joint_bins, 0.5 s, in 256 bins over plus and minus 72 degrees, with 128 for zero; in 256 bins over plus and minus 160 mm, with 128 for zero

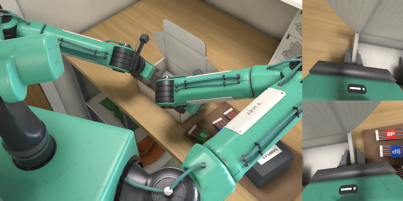R joints 99 34 -119 125 47 -89 127, 545 -188 31, 56 -31 -77, -48 -88 0, 24. L joints 92 25 -110 104 47 -50 71, 647 -6 33, 56 -32 -76, -49 -87 0, 9. Torso joints 545. Base. Camera -168 -353 909, 59 28 -76, 33 -94 -9

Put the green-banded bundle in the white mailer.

128 128 128 128 129 128 128 57 128 128 128 128 129 128 128 57 128 128 128 128
